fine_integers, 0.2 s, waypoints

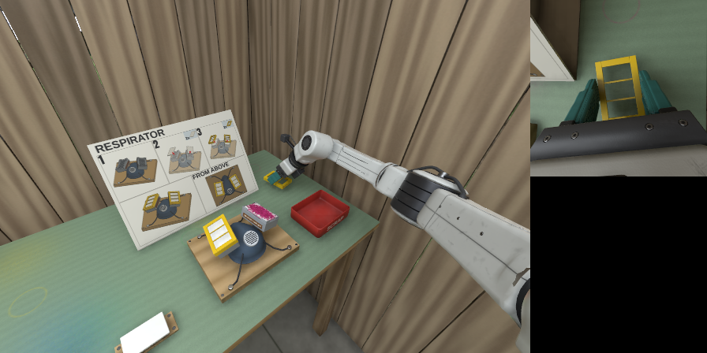R 928 -427 36, 61 2 -79, 2 -100 -1, 58. Base. Camera 501 129 527, 54 -61 -58, -75 -66 0
92778,-42689,3584,-29585,-182,-10139,5845,0,0,0

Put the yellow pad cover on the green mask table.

92778,-42689,2384,-29671,-184,-10140,7045,25,-6,-2
